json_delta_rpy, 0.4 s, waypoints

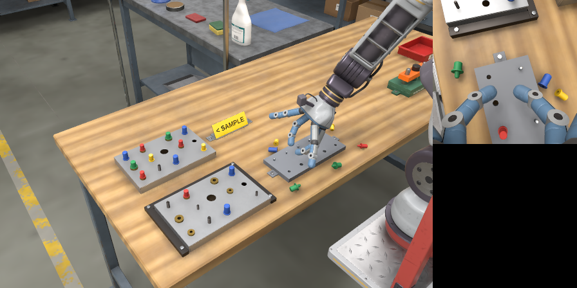R 635 108 88, 20 54 -82, 97 -25 8, 126, tips 18 -103 128, 18 104 128, -18 18 147, -18 -18 147. Camera 73 761 757, 64 -46 -62, -59 -80 -2

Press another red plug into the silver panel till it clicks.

{"arm": {"position": {"x": -20.2, "y": -71.4, "z": -13.9}, "rotation": {"roll": 1.1, "pitch": 4.3, "yaw": 5.0}, "thumb": {"thumb_x": 0.0, "thumb_y": 1.3, "thumb_z": 1.3}, "index": {"index_x": 0.0, "index_y": 0.7, "index_z": -0.7}, "middle": {"middle_x": 0.0, "middle_y": -0.5, "middle_z": -0.2}, "ring": {"ring_x": 0.0, "ring_y": 0.6, "ring_z": 0.9}}}
